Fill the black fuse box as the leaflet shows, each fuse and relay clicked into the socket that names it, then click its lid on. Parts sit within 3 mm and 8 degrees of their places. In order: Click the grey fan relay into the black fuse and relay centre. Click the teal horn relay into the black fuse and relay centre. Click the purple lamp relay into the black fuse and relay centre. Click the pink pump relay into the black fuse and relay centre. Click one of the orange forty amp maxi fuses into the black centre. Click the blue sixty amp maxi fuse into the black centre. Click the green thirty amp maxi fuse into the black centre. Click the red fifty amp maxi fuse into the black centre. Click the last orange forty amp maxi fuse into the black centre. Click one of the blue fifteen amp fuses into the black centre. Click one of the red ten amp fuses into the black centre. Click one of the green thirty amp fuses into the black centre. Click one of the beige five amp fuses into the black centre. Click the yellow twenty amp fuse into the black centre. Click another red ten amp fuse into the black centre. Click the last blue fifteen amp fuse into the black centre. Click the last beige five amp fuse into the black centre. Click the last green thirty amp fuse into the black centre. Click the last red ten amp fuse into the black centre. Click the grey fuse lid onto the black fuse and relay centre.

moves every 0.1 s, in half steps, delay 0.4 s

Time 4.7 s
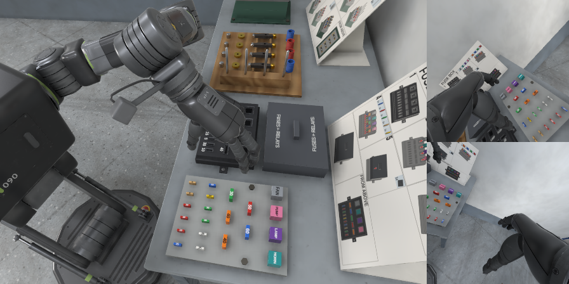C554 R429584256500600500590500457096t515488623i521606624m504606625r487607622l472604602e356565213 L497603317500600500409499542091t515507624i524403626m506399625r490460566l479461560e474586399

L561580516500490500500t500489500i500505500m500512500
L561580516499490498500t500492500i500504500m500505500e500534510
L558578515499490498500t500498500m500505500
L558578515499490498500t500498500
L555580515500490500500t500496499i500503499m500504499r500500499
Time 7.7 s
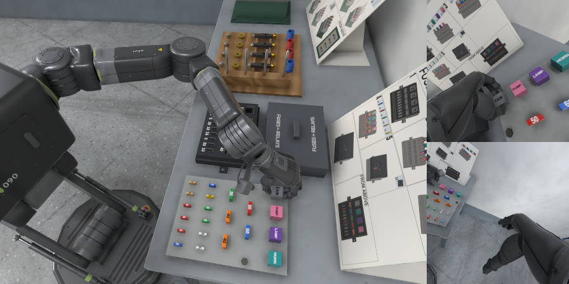C554 R429584256500600500590500457096t515488623i521606624m504606625r487607622l472604602e356565213 L531659324499600500402499517027t515476624i524435625m506434626r490460566l479461560e476612402

hold
L498496501r500500497l500500498
hold
L498492501r500499497l500500498
L498482501
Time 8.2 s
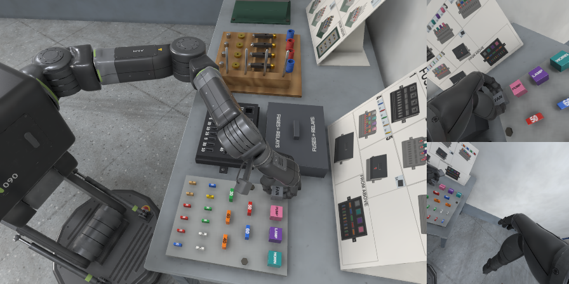C554 R429584256500600500590500457096t515488623i521606624m504606625r487607622l472604602e356565213 L531659324499600500402499517022t515472624i523435625m507435625r490460562l479460556e475612402

L498464504
L498446507r499499498l500499499
L493438526
L488440556
L483454582r500498499l500499499e479478573
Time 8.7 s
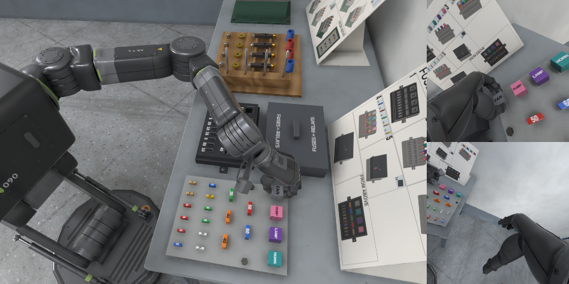C554 R429584256500600500590500457096t515488623i521606624m504606625r487607622l472604602e356565213 L531658324499600500402499517022t515472624i523435625m507435625r491459558l479460553e476612402

L482474599e469486586
L480490603e461494589
L479498606
L480500603
L478498601
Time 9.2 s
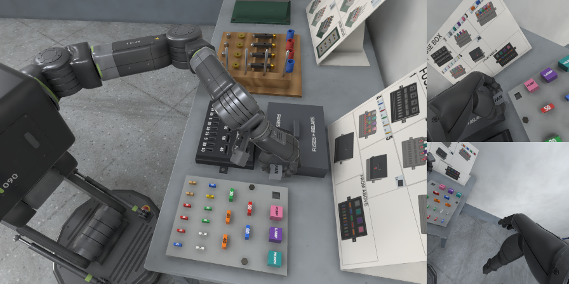C554 R429585256500600500590500457096t515488623i521606624m504606625r487607622l472604602e356565213 L529644334499600500401499517022t515472624i523435625m507435625r490458556l478459551e473607411

L478496601
L480498603
L481498602
L480498603
L481502592
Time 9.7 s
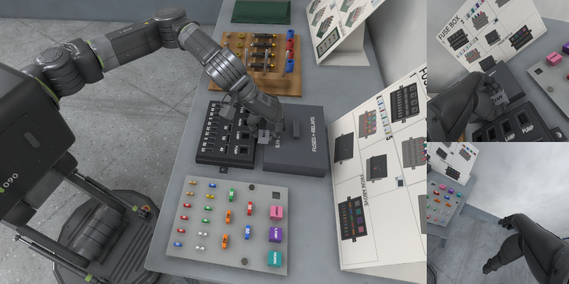C554 R429584256500600500590500457096t515488623i521606624m504606625r487607622l472604602e356565213 L524644361499600500402499517022t515472624i523435625m507435625r490457556l478458551e461606434

L484508579
L488514556
L492518532
L494514512
L497506502
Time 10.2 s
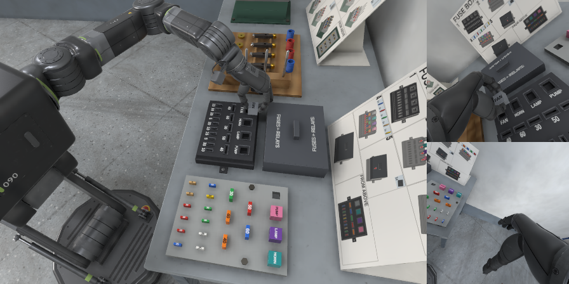C554 R429584256500600500590500457096t515488623i521606624m504606625r487607622l472604602e356565213 L520644388499600500402499517022t515472624i523435625m507435625r490457556l478458551e444605451

hold
hold
hold
L499496498
hold
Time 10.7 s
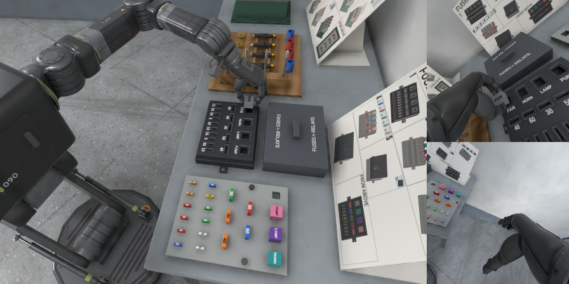C554 R429584256500600500590500457096t515488623i521606624m504606625r487607622l472604602e356565213 L518648396499600500402499517022t515472624i523435625m507435625r490457556l478458551e438604455

L500496497
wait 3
L496504498
L496510498
L498514497
L499512498
L499512498
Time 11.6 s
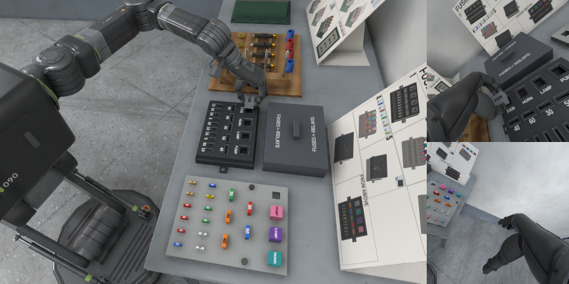C554 R429584256500600500590500457096t515488623i521606624m504606625r487607622l472604602e356565213 L519648396499600500402499517022t515472624i523435625m507435625r490457556l478458551e438604455

L497510500
L497508500
hold
hold
L497510500
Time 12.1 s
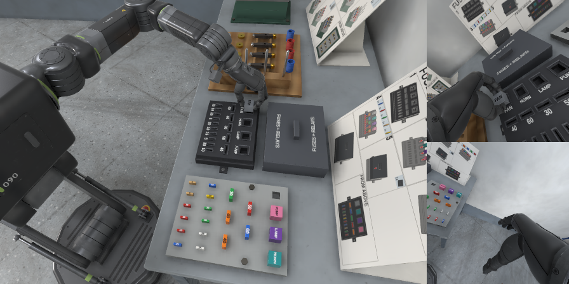C554 R429584256500600500590500457096t515488623i521606624m504606625r487607622l472604602e356565213 L519651395499600500402499517022t515472624i523435625m507435625r490457556l478458551e438605455

L497516500
L497520502
L497524502
L498526501
L498528501
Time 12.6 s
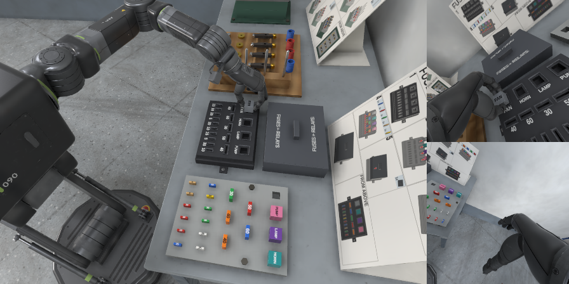C554 R429584256500600500590500457096t515488623i521606624m504606625r487607622l472604602e356565213 L518652395499600500402499517022t515472624i523435625m507435625r490457556l478458551e438605455

L498524501
hold
hold
L498508501t502477493i499511497m499511496
L497496500t501492498i500504499m500504499
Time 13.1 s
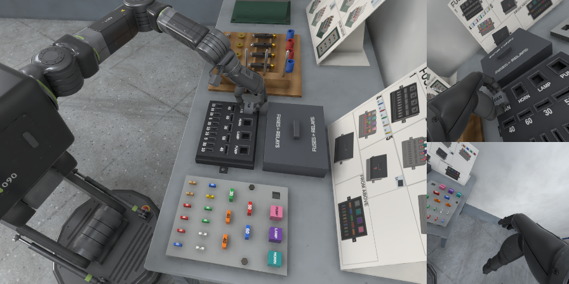C554 R428584256500600500590500457096t515488623i521606624m504606625r487607622l472604602e356565213 L519654395500600499402500517022t515472624i523435625m507436625r490457556l478458551e438605455

L497494500t500501500i500499500m500500499
L497492500t500501500m500499500
L497480500t500502500i500498500m500499500
L498466494t500502500i500498500m500498500
L499458470t500506500i500495500m500495500r500501501l500501501
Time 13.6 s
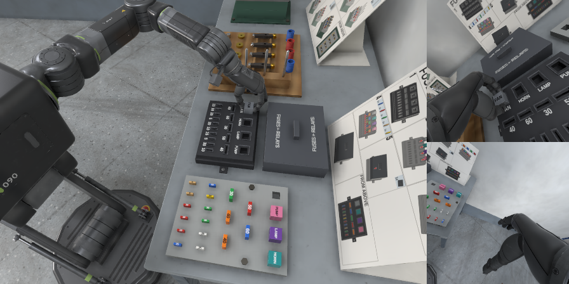C554 R429585256500600500590500457096t515488623i521606624m504606625r487607622l472604602e356565213 L518654395499600500402499517023t515473624i524435625m507435625r490457556l478458551e438605455

L501462443t500505500i500495500m500494500r500501502
L504472412t500503500m500496500r500502506l501502505e559504458
L504486392r500501504l501501504e569502448
L505496384r500503505
L505500384r500502503l501501503
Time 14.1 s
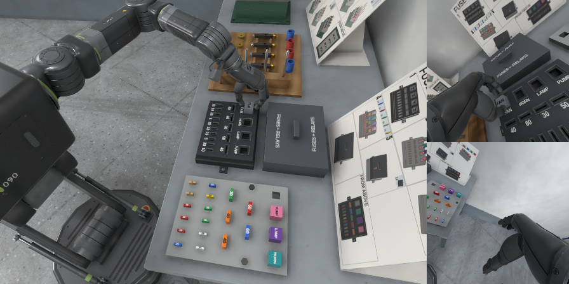C554 R429584257500600500590500457096t515488623i521606624m504606625r487607622l472604602e356565213 L518648392499600500402499517033t515478624i523430625m507430625r490458556l478459551e440605454

L505498384r500501503
L504500382r500500502l500501503
L504500382
L503500385r500499501e553498406
L503498385r500499501e547496401
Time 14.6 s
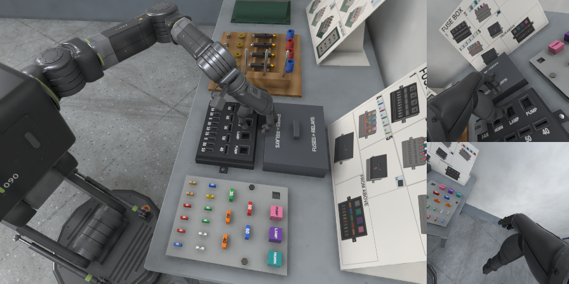C554 R429584256500600500590500457096t515488623i521606624m504606625r487607622l472604602e356565213 L520645364498600500402498517037t515479624i524427625m507427625r490461563l479461557e457606440

L503498385r500499501e540498399
L503500385e534500394
L504500387e526498395
L504498387
L503500388
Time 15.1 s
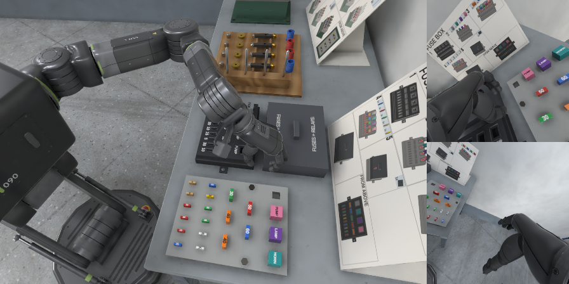C554 R429584256500600500590500457096t515488623i521606624m504606625r487607622l472604602e356565213 L521646334498600500402498517037t515479624i524427625m507427625r490460565l479461559e472607416

L503500385
L503504388
L502512406
L502520429e487502423
L502524458
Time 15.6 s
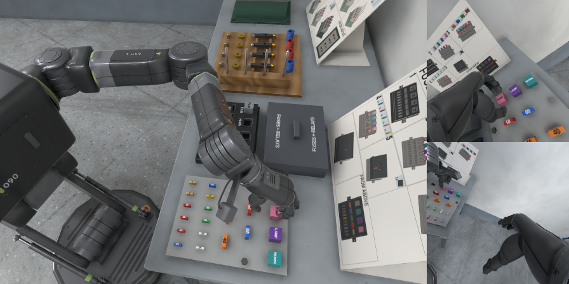C554 R429584256500600500590500457096t515488623i521606624m504606625r487607622l472604602e356565213 L523646304498600500402498517037t515479624i524427625m507427625r490460566l479461559e478607388

L501522482
L500514497
hold
hold
hold
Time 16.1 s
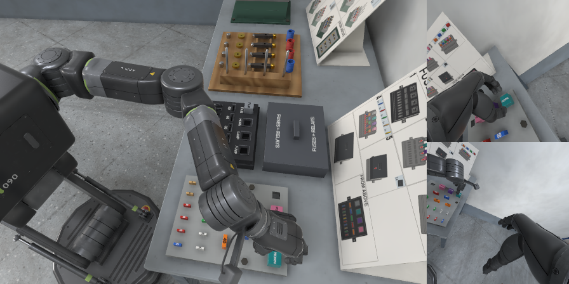C554 R429584256500600500590500457096t515488623i521606624m504606625r487607622l472604602e356565213 L523651284498600500402498517037t515479624i524427625m507427625r490460566l479461559e475607365

hold
hold
L499500506
hold
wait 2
L501508504
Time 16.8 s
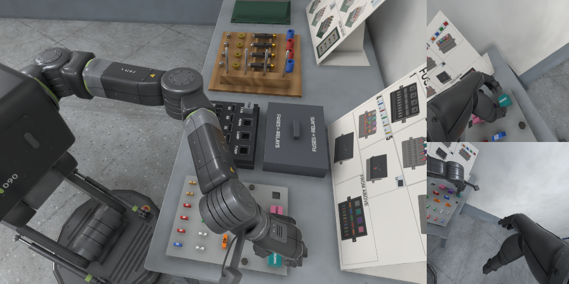C554 R429584256500600500590500457096t515488623i521606624m504606625r487607622l472604602e356565213 L523652284499600500402499517037t515479624i524427625m507427625r490460566l479461559e475608364

L504518505
L504524505
L500524503t500498500i500502500m500503500
L498520501t500496500i500504500m500505500
L498512501
Lt500496500i500504500m500505500
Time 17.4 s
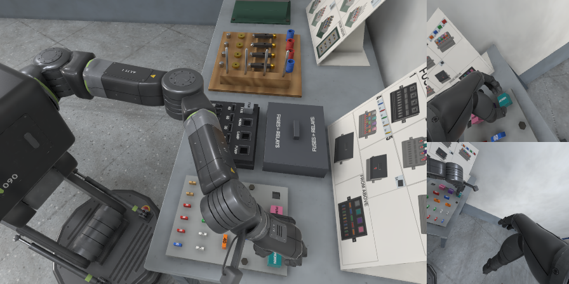C554 R429584256500600500590500457096t515488623i521606624m504606625r487607622l472604602e356565213 L524655284499600500402499517037t515479624i524427625m507427625r490460566l479461559e475610365

Lt500497500i500504500m500505500
Lt500497500i500504500m500505500
Lt500502500i500504500m499500500
Lt500501500i500499500m500501500
L500492503t501488497i499504498m499506497r500500499l500499499
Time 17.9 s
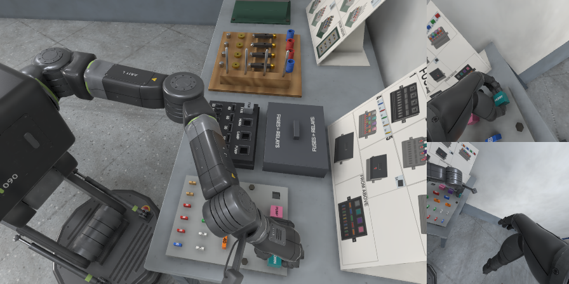C554 R429584256500600500590500457096t515488623i521606624m504606625r487607622l472604602e356565213 L524659284499600500402499517028t515475624i524431625m507432625r490460566l479461559e475612365

L500482503t502475493i499510497m500512495r500500497l501499498
L499464506t503469489i498515495m499515493l501499497
L497444510r500500497
L495436532m499515494r500500497l500500498
L494438563r500500497l500500498e513470561
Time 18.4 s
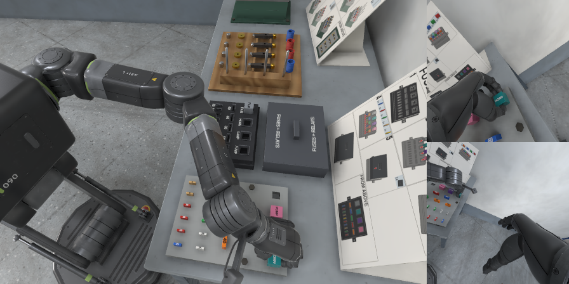C554 R429585256500600500590500457096t515488623i521606624m504606625r487607622l472604602e356565213 L524659284499600500402499517025t515475624i523434625m506435625r490460565l478461559e475612365

L492458593r500500497l500500498e514478588
L491478607
L490494610r500499497l500499498
L489498611
L487500610
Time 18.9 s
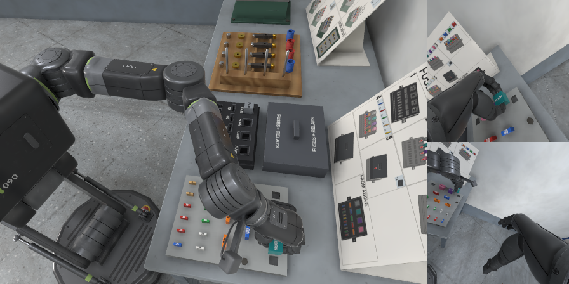C554 R429585256500600500590500457096t515488623i521606624m504606625r487607622l472604602e356565213 L523647290499600500402499517022t515472624i523435625m506436625r490460561l479460555e477606371

L490498610r499499499l500499498e480500603
L490498610e473496601
L489498608
L489498611r500499499
L489498611
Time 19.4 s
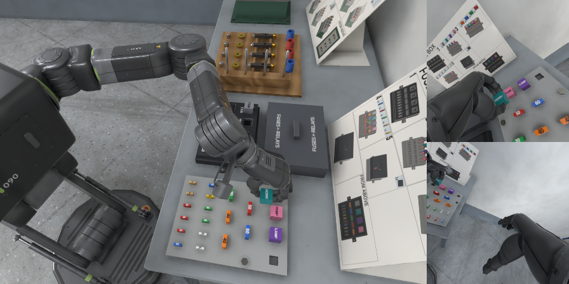C554 R429584256500600500590500457096t515488623i521606624m504606625r487607622l472604602e356565213 L521644318499600500402499517022t515472624i523435625m506436625r491459557l478459552e477607399

L489498608
L489498608
L491498607
L489498608
L490502600
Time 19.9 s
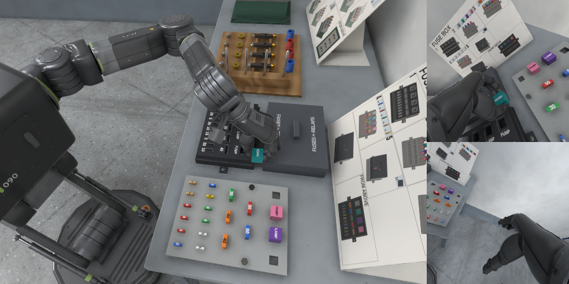C554 R429584256500600500590500457096t515488623i521606624m504606625r487607622l472604602e356565213 L519644347499600500402499517022t515472624i523435625m506436625r490458556l478459551e467607425

L490508584
L493514559t501472490r500499500
L495518532
L496514514
L498506504
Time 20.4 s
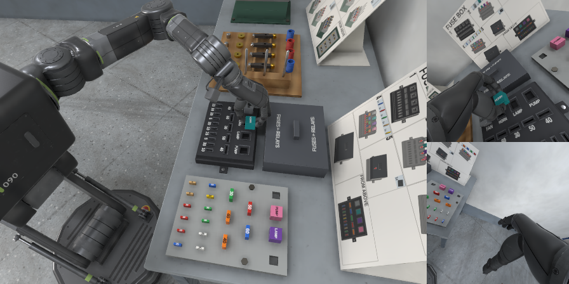C554 R429584256500600500590500457096t515488623i521606624m504606625r487607622l472604602e356565213 L517644374499600500402499517022t515472624i523435625m506436625r490458556l478459551e451606445

hold
hold
hold
hold
hold
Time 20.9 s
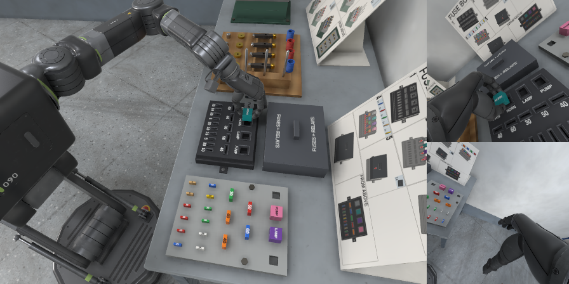C554 R429584256500600500590500457096t515488623i521606624m504606625r487607622l472604602e356565213 L516648383499600500402499517022t514472624i523435625m506435625r490457556l478459551e445606451

L496496495
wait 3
L500504497502502499500
L499510496503502498500
L499514496503502498500
L498512497
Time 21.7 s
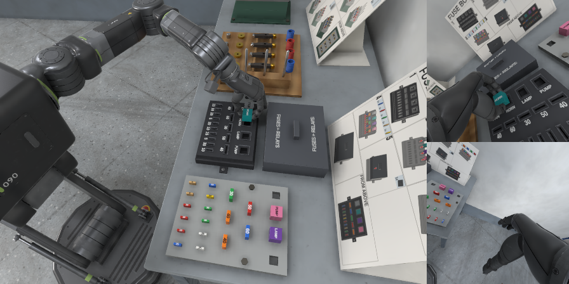C554 R429584256500600500590500457096t515488623i521606624m504606625r487607622l472604602e356565213 L516648383499600500402499517022t514472624i523435625m506435625r490457556l478459551e445606450

L497512500
L497512500
L498508501
hold
hold
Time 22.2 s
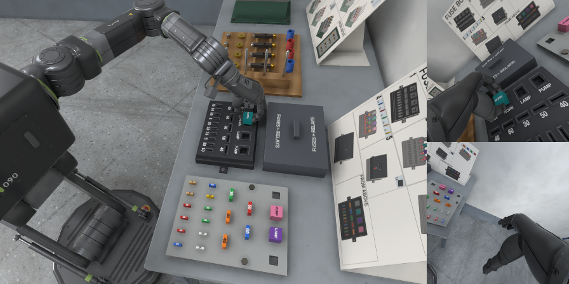C554 R429584256500600500590500457096t515488623i521606624m504606625r487607622l472604602e356565213 L516651382500600502402500519022t514472624i523435625m506435625r490457556l478459551e445606450

L498512501t503472489m499516493
L498518501
L498520501
L498524501
L500528503
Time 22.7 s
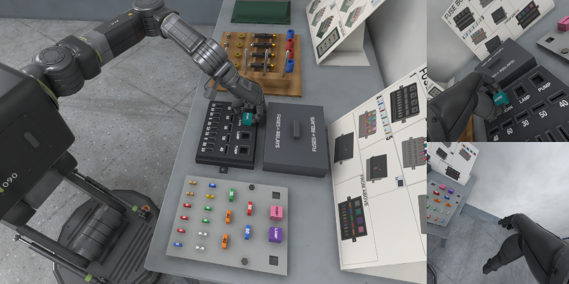C554 R429584256500600500590500457096t515488623i521606624m504606625r487607622l472604602e356565213 L516652382500600501402500519022t514472624i523435625m506435625r490457556l478459551e445607450

L498530504
hold
L498524501
hold
hold
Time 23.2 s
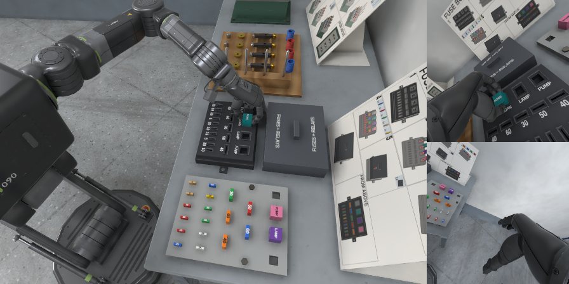C554 R428584256500600500590500457096t515488623i521606624m504606625r487607622l472604602e356565213 L516654383501600501402501518022t514473623i523436624m506436625r490457556l478459551e445607450

L498508501t502485496i499507498m500508497
L497496500t500501500i500501500m500501500
L499494498i500499500m500499500
L497494500t500501500i500499500m500499500
L497482500t500501500i500498500m500498500
L498466494t500502500i500497500m500498500
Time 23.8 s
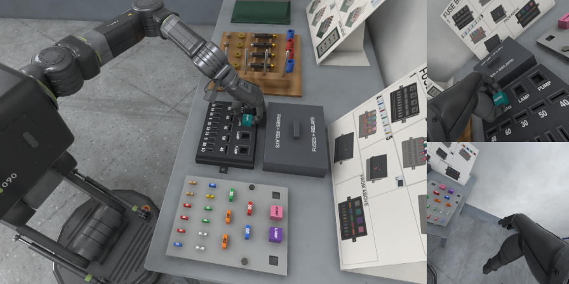C554 R428584256500600500590500457096t515488623i521606624m504606625r487607622l472604602e356565213 L516654382500600501402500518023t514473623i523435624m506436625r490457556l478459551e445607450

L502458473t500504500i500494500m500494499r500502503l500501503e522492483
L503460446t501503501m500494500r500501503e539490469
L508474417i501497501r500502506l501502506e559498448
L511486394r500500504l500501504
L512496386r500501503l500500502
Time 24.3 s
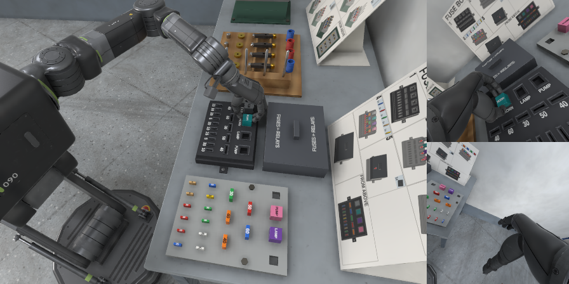C554 R429584256500600500590500457096t515488623i521606624m504606625r487607622l472604602e356565213 L516650382500600502402500519029t514477623i523432625m506433625r490457556l478459551e446607450

L513498388498498501500r500500502l500500502
L511500389i500499500r500500502
L512500386r500500502
L510500387r500500502l501500502e547498404
L512500386e542494398
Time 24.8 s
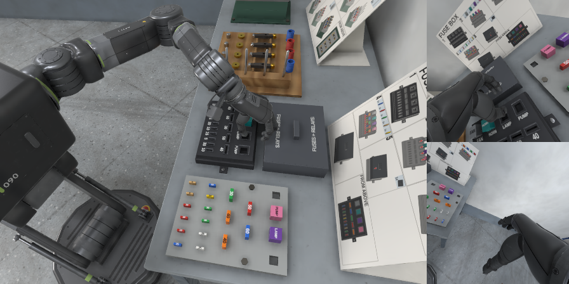C554 R429584256500600500590500457096t515488623i521606624m504606625r487607622l472604602e356565213 L519646358500600502402499519036t515479624i524428626m506427625r490459562l478460556e460606436

L510498387r500501501
L510500387r500501501
L511502389
L511506392497500500500
L509514409
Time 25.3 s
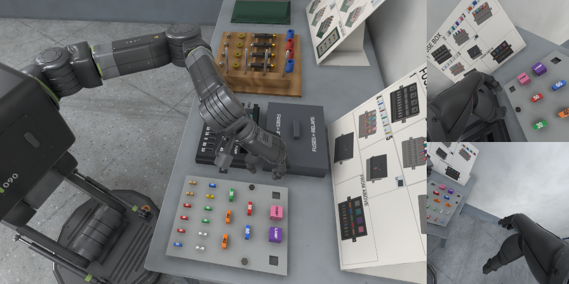C554 R429584256500600500590500457096t515488623i521606624m504606625r487607622l472604602e356565213 L522646329499600501402499518037t515479624i524427626m506427625r490459565l479461559e473607411

L508520430e498504427
L505524458e498504456
L501522482
hold
L498502501
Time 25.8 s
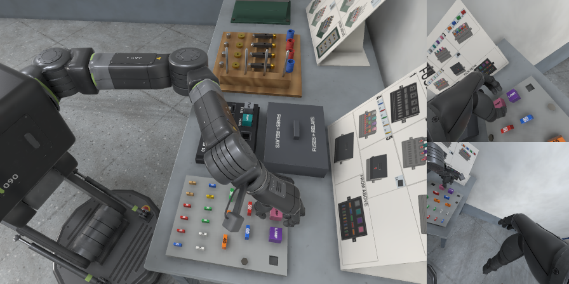C554 R429584256500600500590500457096t515488623i521606624m504606625r487607622l472604602e356565213 L525649302498600501402498518037t515479624i524427626m506427625r490460566l479461560e478608384

L500498503
hold
hold
hold
hold
L498498504
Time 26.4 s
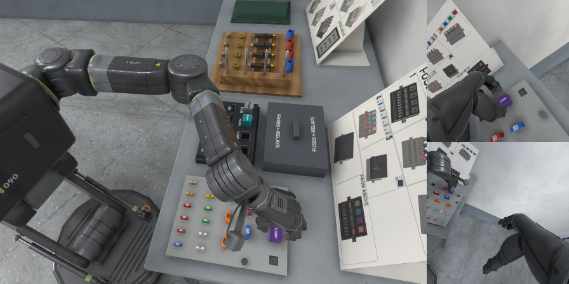C554 R429584256500600500590500457096t515488623i521606624m504606625r487607622l472604602e356565213 L526653297499600500402499518037t515479624i524427626m506427625r490460566l479461560e477609378

hold
L500498503
hold
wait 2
L500508503
L502518503500498500500
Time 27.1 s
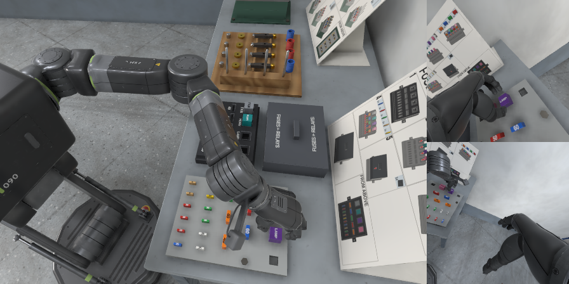C554 R429584256500600500590500457096t515488623i521606624m504606625r487607622l472604602e356565213 L526653298499600500402499518037t515479624i524427626m506427625r490460566l479461560e477609378

L502524503
L498522501t500497500i500504500m500502500
L498518501t500494500i500506500m500505500
L498512501i500506500
Lt500495500i500506500m500505500
Lt500495500i500506500m500505500
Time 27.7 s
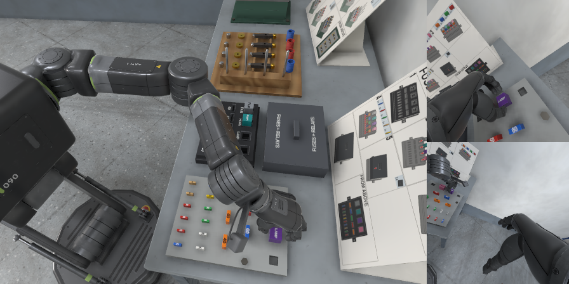C554 R429584256500600500590500457096t515488623i521606624m504606625r487607622l472604602e356565213 L526657298499600500401499517037t515479624i524427626m506427625r490460566l479461560e477611378

Lt501500500i500501500
Lt501493498i499504499m500502499
Lt502481494i498509497m500506497r500500498l500500498
L500494503t503470489i498515495m500511495r500500497
L500482503t503469488i498516494m500513494l501500497
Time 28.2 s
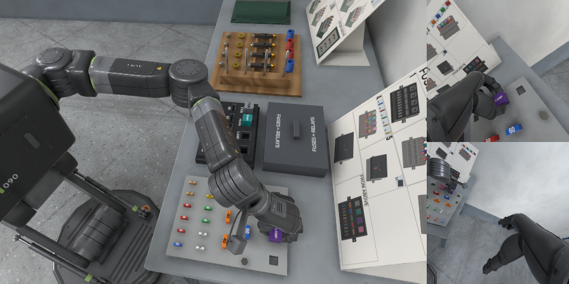C554 R429584256500600500590500457096t515488623i521606624m504606625r487607622l472604602e356565213 L526659298499600500401499517025t514474625i524434626m506434626r490460566l479461560e477612378

L499464506i498517494m499514494r500500497
L496446508r500500497l501500498
L494436528r500500497l500500498
L488440558r500500497l500500498e502470557
L484456586
